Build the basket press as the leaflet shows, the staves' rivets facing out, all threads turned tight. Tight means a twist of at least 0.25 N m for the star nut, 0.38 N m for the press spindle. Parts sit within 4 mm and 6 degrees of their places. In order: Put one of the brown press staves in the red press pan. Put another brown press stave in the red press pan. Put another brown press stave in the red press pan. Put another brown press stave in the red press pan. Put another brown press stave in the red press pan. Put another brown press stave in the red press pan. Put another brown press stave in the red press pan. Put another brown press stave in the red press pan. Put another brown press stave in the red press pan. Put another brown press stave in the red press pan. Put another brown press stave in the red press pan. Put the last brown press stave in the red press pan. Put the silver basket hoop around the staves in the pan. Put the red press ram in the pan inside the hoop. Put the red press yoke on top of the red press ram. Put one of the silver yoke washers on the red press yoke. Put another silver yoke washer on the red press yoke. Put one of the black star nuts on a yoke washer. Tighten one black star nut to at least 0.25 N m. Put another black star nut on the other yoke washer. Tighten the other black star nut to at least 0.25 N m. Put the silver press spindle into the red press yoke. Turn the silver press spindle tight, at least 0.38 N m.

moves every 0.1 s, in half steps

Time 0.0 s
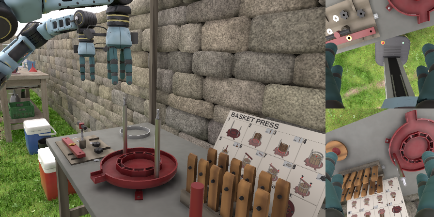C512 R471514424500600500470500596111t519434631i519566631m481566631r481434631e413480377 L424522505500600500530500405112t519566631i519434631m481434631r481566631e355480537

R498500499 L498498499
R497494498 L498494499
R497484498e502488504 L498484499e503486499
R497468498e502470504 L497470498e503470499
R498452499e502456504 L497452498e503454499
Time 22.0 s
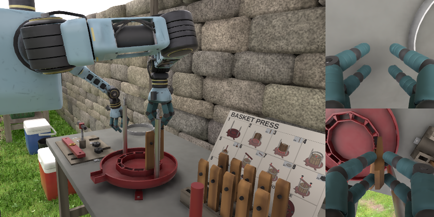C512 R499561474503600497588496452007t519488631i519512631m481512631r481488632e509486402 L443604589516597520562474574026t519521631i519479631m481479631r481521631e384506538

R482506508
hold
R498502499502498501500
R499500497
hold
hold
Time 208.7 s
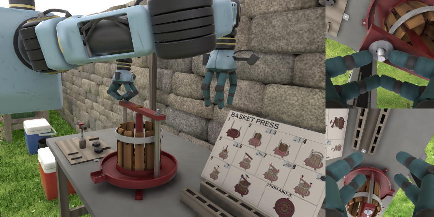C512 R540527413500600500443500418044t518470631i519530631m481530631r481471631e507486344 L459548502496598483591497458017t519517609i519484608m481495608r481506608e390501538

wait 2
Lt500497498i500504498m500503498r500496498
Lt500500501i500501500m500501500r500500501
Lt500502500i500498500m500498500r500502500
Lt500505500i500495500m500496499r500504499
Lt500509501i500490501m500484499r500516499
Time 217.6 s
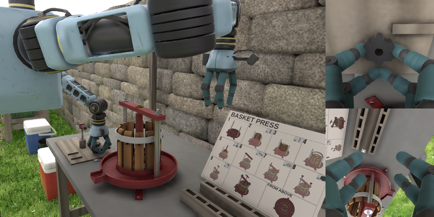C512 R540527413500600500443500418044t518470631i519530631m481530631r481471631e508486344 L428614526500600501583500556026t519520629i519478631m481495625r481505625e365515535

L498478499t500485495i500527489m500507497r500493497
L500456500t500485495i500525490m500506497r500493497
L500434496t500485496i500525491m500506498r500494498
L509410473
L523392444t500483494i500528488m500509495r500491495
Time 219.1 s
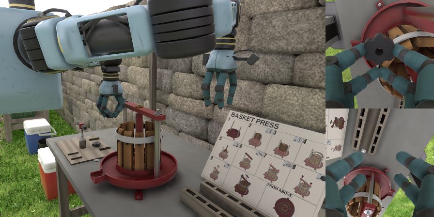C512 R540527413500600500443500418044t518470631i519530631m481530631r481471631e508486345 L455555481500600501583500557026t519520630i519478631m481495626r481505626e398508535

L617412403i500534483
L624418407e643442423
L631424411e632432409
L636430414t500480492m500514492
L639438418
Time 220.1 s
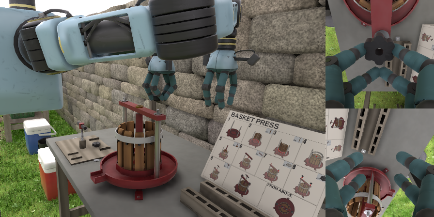C512 R540527412500600500443500418044t518470631i519530631m481530631r481471631e508486345 L500532451499600501583501556026t519520630i519478631m481495626r481505626e441490498

L505504499
Lt500485495i500527489m500507496r500492496
Lt500491498i500517494m500499501r500501501
Li500518494
hold
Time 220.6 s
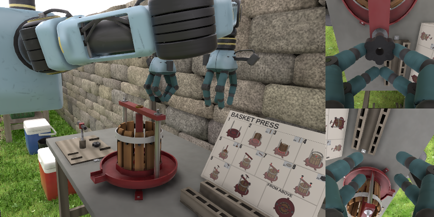C512 R540527413500600500443500418044t518470631i519530631m481530631r481471631e508486344 L501533451500600500583500556027t519522631i519478631m481493627r481507627e442490497

Li500517494
hold
L496498502
L495498504t500491498i500516495m500499500r500501500
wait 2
Li500515495
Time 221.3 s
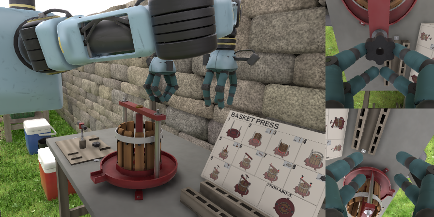C512 R540527413500600500443500418044t518470631i519530631m481530631r481471631e508486344 L501533451500600500583500556028t519522631i519478631m481492627r481508627e441490498

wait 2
L496504500
L496510500
L496518500
L496524500501500498500
L496528500
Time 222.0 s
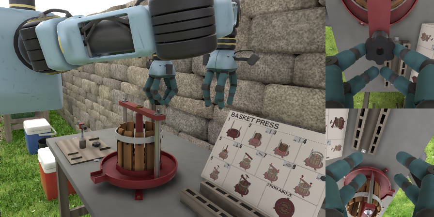C512 R540527413500600500443500418044t518470631i519530631m481530631r481471631e508486344 L501536451500600501583499556028t519522631i519478631m481492627r481508627e441492498

L496528500
L497528501
L497524501
L497518501
L497512501
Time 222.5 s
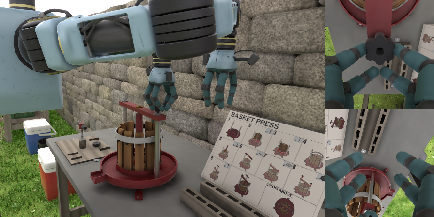C512 R540527413500600500443500418044t518470631i519530631m481530631r481471631e508486344 L501541451500600501583499556028t519522631i519478631m481492627r481508627e441494499

hold
hold
hold
L491500500500528500500
L488500498500560500500i500514496m500499500r500501500
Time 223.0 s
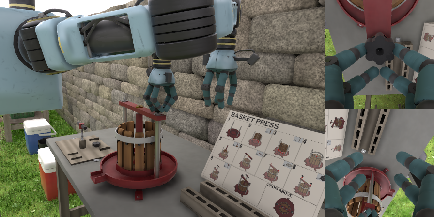C512 R540527412500600500443500418044t518470631i519530631m481530631r481471631e508486345 L501542451501600501586499550027t519522631i519478631m481492627r481508627e441495499

L481500496500596500500
L478500499500618500500t500489496i500517494m500502499r500498499
L474500501498630499500t500487496i500520493m500505498r500495498
L475500504498636499500t500485495i500524491m500509496r500491496
L476500509500638500500t500482493i500527488m500511494r500489494
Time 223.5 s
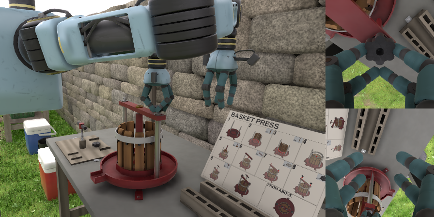C512 R540527412500600500443500418044t518470631i519530631m481530631r481471631e508486345 L497542450501600500595499469027t519521631i519479631m481494626r481506626e440494502

L479500513500640500500t500480493i500529487m500512494r500488494
L481500517500640500500t500480492i500530486m500512493r500488493
L485500519500636500500m500512494
L487500518500624500500i500529487m500511494r500489494
L490500517500606500500t500485495i500522491m500508496r500492496
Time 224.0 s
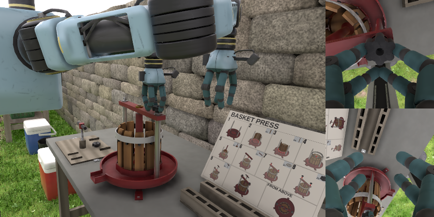C512 R540527413500600500443500418044t518470631i519530631m481530631r481471631e508486345 L494542453501600499531499405026t519521631i519479631m481494626r481505626e438494506

L495500513500570500500t500495499i500508498m500503499r500497499
L496500507500538500500t500501500i500499500m500499500r500501500
Lt500503500i500497500m500497500r500503500
Lt500505500i500495500m500495500r500505500
Lt500512500i500488500m500482503r500519503
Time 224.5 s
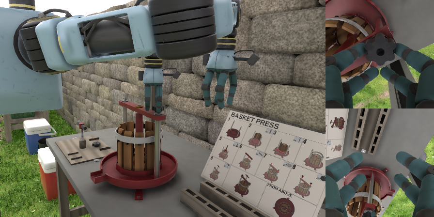C512 R540527413500600500443500418044t518470631i519530631m481530631r481471631e508486345 L494542455500600499508499400036t519526631i519474631m481490627r481510627e437494507

L497498501i500491500m500480504r500520504
Lt500504500i500495500m500483504r500518504
Lm500489502
Lt500498500r500506501
hold
Lm500498500
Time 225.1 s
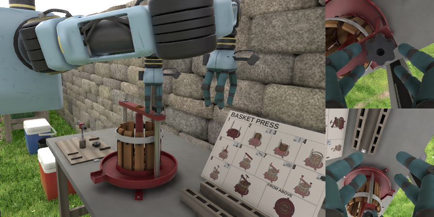C512 R540527413500600500443500418044t518470631i519530631m481530631r481471631e507486344 L494542455500600499508499400049t519532631i519468631m481469631r481531631e437494507

hold
Lr500501500
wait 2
L496484500
L495466501t500499500i500502500m500501500r500498500
L486446508i500501500m500500501r500499500
L473438519500498500500m500500501r500500501
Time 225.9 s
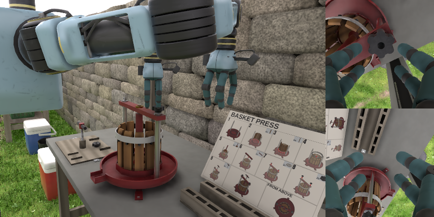C512 R540527413500600500443500418044t518470631i519530631m481530631r481471631e508486344 L493537455500600499508499400047t519532631i519468631m481469631r481531631e437492507

L440462544499494502500m500499500r500501500
R495498501500496500500t500498500i500502499m500502500r500497500 L407492571500490504500m500500499
R487498511500480500500i500502499 L379522592499488506500
R475500523500456500500i500502500 L368534602501488507500
R457502540500420500500 L364538605501488507500
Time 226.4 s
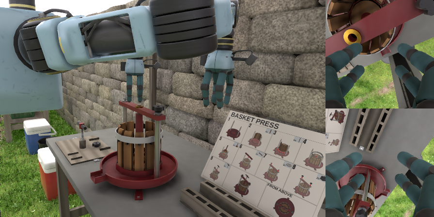C512 R538527415500600500455500411047t518468631i519532631m481531631r481468631e508486345 L474537471499600498514499401047t519532631i519468631m481469631r481532631e423493523

R443504552500390500500 L364540605501486507500
R431506560500370500500 L369544605500486509500
R428508565500360500500e515492543 L372548607500486509500
R426508566500356500500 L382558610500488509500
R427506567500354500500 L391568611501488507500
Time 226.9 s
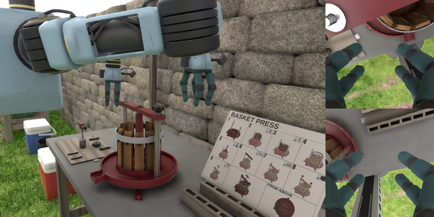C512 R525529427500600499545499411048t518468631i519533631m481531631r481468631e511485352 L449546493495600498524499403047t519532631i519468631m481469631r481532631e393498538

R426508566500354500500 L404582611499488506500
R427508567502356501500 L416594611499488506500
R427508567502356501500 L424604613501488507500
R428508565501356503500 L430608614501490507500
R429508563499356502500e508496571 L431610613501490505500
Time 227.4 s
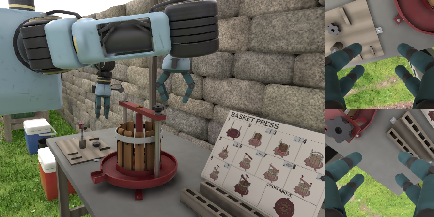C512 R510530441500600500600500492048t518468631i519533631m481532631r481468631e514486364 L433566516491600496531499405047t519532631i519468631m481469631r481532631e366502538

R433506561500362500500 L432612611501490505500
R444506551502386501500 L433614609501490503500
R457504535502416501500 L434616608501488503500
R475502520502452501500 L436616604501488503500
R487500506500476500500 L437610598502490504500
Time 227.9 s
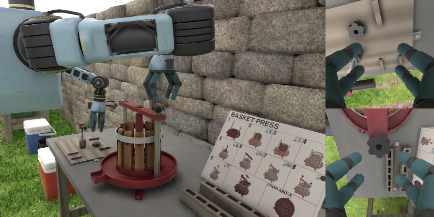C512 R501531451501600500584500555048t518468631i519533631m481532631r481468631e514485375 L421590539489599494539499408047t519532631i519468631m481469631r481532631e357504536

L448592579502492504500
L462566559
L478538534
hold
hold
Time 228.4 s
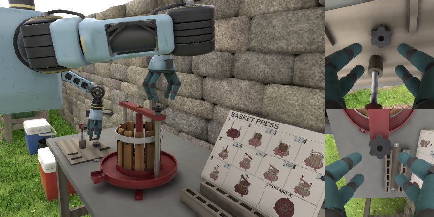C512 R501531451501600500582500557048t518468631i519533631m481532631r481468631e514485376 L414601549487599494541500409047t519532631i519468631m481469631r481532631e358507535

hold
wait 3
L503498495
hold
L503498495
hold
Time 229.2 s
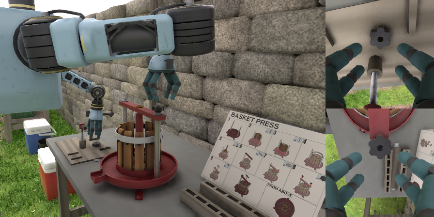C512 R501531451501600500582500557048t518468631i519533631m481532631r481468631e514485376 L415601548487599494541500409047t519532631i519468631m481469631r481532631e358507535

hold
hold
R501514498502498501500 L499506497
R501528498 L498516496
R501544498500496500500 L496532495
R501550498 L494544494
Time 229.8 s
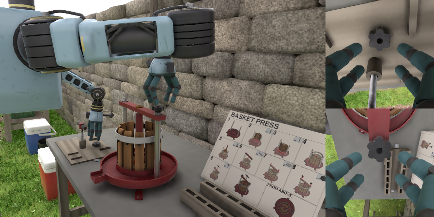C512 R501535451500600500582500558048t518468631i519533631m481532631r481468631e515487376 L415603548487599494541500409047t519532631i519468631m481469631r481532631e359508536

R499546497 L492548493500502500500
R498534499t500506500i500494500m500495500r500506500 L494546494
R498520496t500512500i500488500m500489500r500512500 L494536494
R499510497t500512500i500488500m500489500 L496526495t500494500i500506500m500505501r500494500
Rt500503500i500495499m500496500r500505500 L498514496t500488500i500512500m500511501r500488500
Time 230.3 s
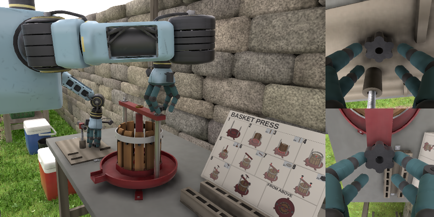C512 R501542451500600500581500558030t518477631i519524631m481523631r481477631e515490376 L414612547487599494541500409045t519530631i519469631m481469631r481531631e361511535

Rt500512496i500480493m500482494r500519494 Lt500488500i500512500m500511500r500488500
Rt500523489i500464481m500467483r500533482 Lt500496499i500506499m500506499r500494499
Rt500520491i500470486m500474487r500526487 Lt500486495i500522492m500521492r500479492
Rt500513495i500480492m500496498r500504498 Lt500474488i500539479m500536480r500464480
Rr500501500 Lt500468483i500546469m500540472r500460472
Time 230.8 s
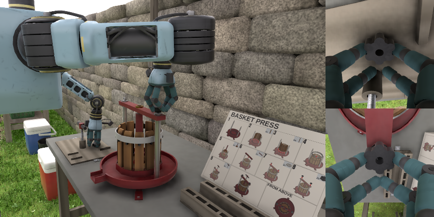C512 R501542451501600500581500558026t518479630i519521630m481506625r481495625e515490376 L414613547487599494541500409027t519521630i519478631m481494625r481506625e362512535

Li500545470m500526481r500474481
L499496497m500525483
Rr500503499 L501488498t500471485i500545471r500476483
L503476499t500471486i500545472m500524484r500476484
L506452501500498500500i500544472
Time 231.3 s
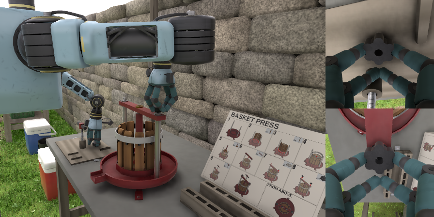C512 R501542451501600500581500558026t518478630i519521630m481507625r481494625e515490376 L414612547487599494541500409025t519520630i519478631m481495625r481505625e361511535

L512430500500490500500t500472487i500544473m500523484r500477484
L527406490500460500500t500473487i500543474m500522485r500478485
L542390478500424500500t500474488i500542475m500521486r500479486
L559382465500390500500t500474489i500541477m500521487r500479487e495468504
L566378457499366502500m500520487r500480487
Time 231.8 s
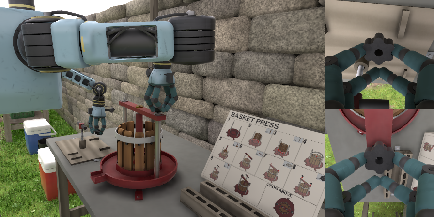C512 R501542451501600500581500558026t518478630i519521630m481507625r481494625e515490376 L420594545491599491569500428026t519520630i519478631m481495625r481505625e358505536

L571378453499354502500
L573378449497350501500t500475489i500540478m500519488r500481488
L572380447498348499500t500476490i500539479m500518489
L573382445498348499500i500538479r500482489
L573382445497348501500t500477491i500537481m500517490r500483490
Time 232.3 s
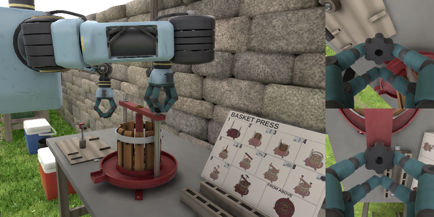C512 R501542451501600500581500558026t518478630i519521630m481507625r481494625e515490376 L435569535503599487597500523026t519520630i519478631m481495625r481505625e358501536

L576384444497348501500
L574388443498348499500e549484514
L575392441498348499500i500536482m500516491r500484491e565482516
L574400439498348499500
L574406434498348499500t500478491i500535482m500515491r500485491
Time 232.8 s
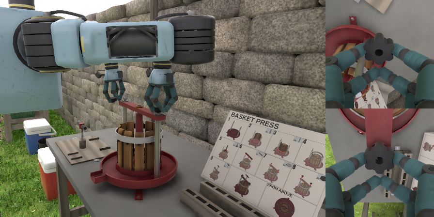C512 R501542451501600500581500558026t518478630i519521630m481507625r481494625e515490376 L450547524513599497527500596026t519520630i519478631m481495626r481505626e368498539

L575416430500348500500t500479492i500535483m500514492r500486492
L571426428500354500500i500534483
L558442439500378500500
Rt500515495i500478491m500495498r500505497 L543458453499410497500
Rt500518493i500473487m500490495r500510494 L523478472499446497500
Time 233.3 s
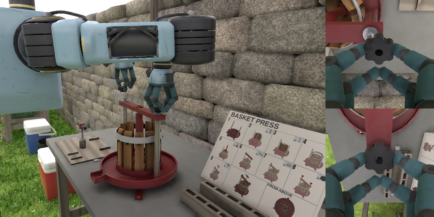C512 R501542451501600500581500558026t519478630i519521630m481507625r481494625e515490376 L463533512510599509439499579026t519520630i519478631m481494626r481505626e390494539

R499498497t500522491i500469484m500486492r500514492 L511494485
Rt500524489i500465480m500482489r500517489 L501502494500490500500
Rt500527487i500461477m500479486r500521486 Lt500480493i500533484m500513493r500487493
Rt500530484i500458472m500476482r500524482
Rt500527487i500461476m500480486r500520486 L499500497
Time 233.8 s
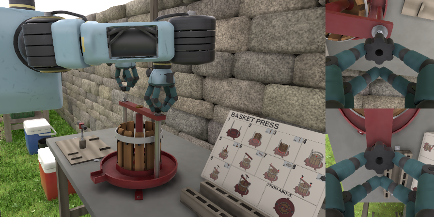C512 R501542451501600500581500558025t519479629i519520630m481505624r481495625e515490376 L465532510510599510430500571026t519520631i519478631m481494626r481505626e393494538

Rt500529485i500458472m500476482r500524482
Rm500476483 Li500532485m500512493r500488493
L499500497t500481493i500531486m500511494r500489494
L499506497
L499514497e496502502
L498522496499500497500e492500502
L497526498e490504501
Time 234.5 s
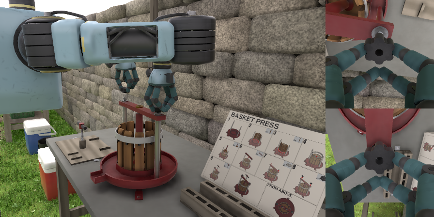C512 R501542451501600500581500558024t519479629i519520630m481505624r481495625e515490376 L465534510510599510430500572026t519520631i519478631m481494626r481505626e392494538

L497528498
L498528499
L499526497
L499522497
L499516497
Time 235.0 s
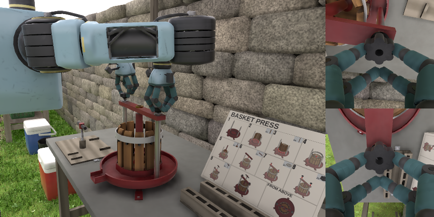C512 R501542451501600500581500558024t519479629i519520630m481505624r481495625e515490376 L465540510511599509430501572026t519520631i519478631m481494626r481505626e391496539

L499510497
hold
hold
R496498495502526501500t500524489i501464479m500482488r500518488 L501502498494500506500
R492498493502556501500t500519493i501471486m500490494r500510494 L501502498489500512500
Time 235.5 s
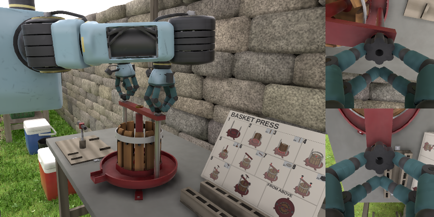C512 R501542451501600500583500556025t518479629i519521630m481505625r481495625e515490376 L465541510510599509430501572026t519521631i519478631m481494626r481505626e391497539

R486498492502588501500t500518493i501472487m500491495r500509495 L503504499486500517500
R483498493500608500500t500512496i501481492m500499499r500502499e500494500 L503504499486504517500
R480498495500620500500i501481492e499488506 L505502496490532513500
R480498498500626500500t500516495i501476490m500493497r500507497 L506502490496564507500
R480498503502628501500t500519493i501471486m500488494r500512494 L507500483498602503500
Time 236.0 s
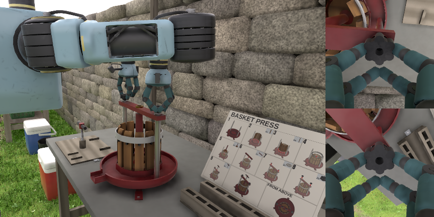C512 R498542450501600500599499487026t518479630i519521630m481507625r481494625e515489376 L465542510500600500441500581026t519521631i519478631m481494626r481505626e395497538

R481498505502630501500t500523491i501466483m500484491r500516491 L507500479500628500500
R482498508500630500500t500526488i501463478m500480487r500519487 L504500477500644500500
R484498512500630500500t500529486i501460474m500477484r500522484 L499500474500650500500
R487498515500628500500t501530485i500458472m500476482r500524482 L493500475500652500500t500482494i501530487m500510495r500490495
R490498517500628500500e498490520 L491500476500652500500i501530487
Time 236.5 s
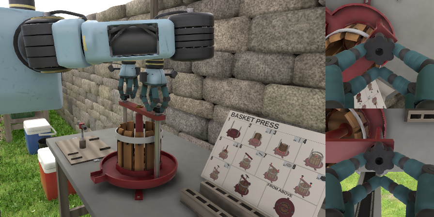C512 R494542452500600499551500414024t518479630i519520630m481505625r481495625e515488379 L466542506500600500533500594026t519521631i519478631m481494626r481505626e397498537

R495498518501628498500 L486500480500652500500i501530487
R498498520501630498500 L482500483500652500500i501529487
R503498520501630498500 L479500488500654500500i501529487r500491495
R506498517501630498500 L477500492500654500500
R509498517501630498500 L476500498500654500500t499483494i501528488m500509496e478496506
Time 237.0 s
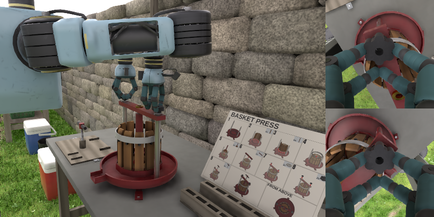C512 R494542456500600500463500407024t519479629i519520630m481505624r481495625e514487383 L462542502500600500599500515026t519520631i519478631m481494626r481505626e395498537

R513498514501628498500 L476500502500652500500e479496504
R516498512500628500500 L477500508500652500500e476496505
R518498508500628500500 L480500511500652500500e476498505
R520498505501630498500e498492503 L485500514500654500500m500508496r500492496
R520498502501630498500e498488499 L487500518500654500500
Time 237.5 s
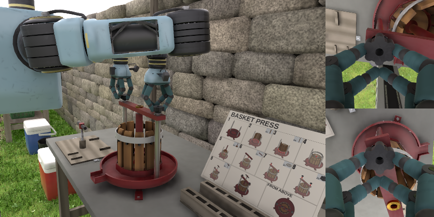C512 R497543459500600500404500472024t519479629i519520630m481505624r481495625e514486385 L458542504500600500560500420026t518521631i519478631m481494626r481505626e391497539

R520498497501628498500 L493500521500654500500t501484495i501527489
R520498493500628500500 L497500521500652500500
R519498490500628500500 L502500522500652500500
R519498488500626500500 L507500520500652500500
R515498486500616500500 L512500519500654500500i501526489m500507496r500493496
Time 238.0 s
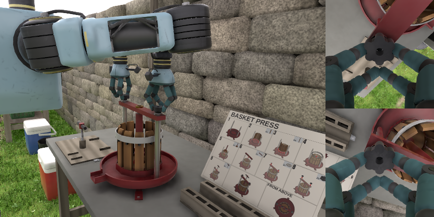C512 R501543459500600500418500558024t519479629i519520630m481505624r481495625e514485383 L457542509500600500458500409026t519521631i519478631m481494626r481506626e388498539

R511498485500598500500 L517500514500654500500
R506498490500566500500 L519500511500654500500e518496496
L522500506500650500500e520492497
Rt499527487i501461475m500479485r500521485 L522500501501636498500e517496498
Rt499521491i501467482m500486491r500514491e499498502 L519500499501616498500
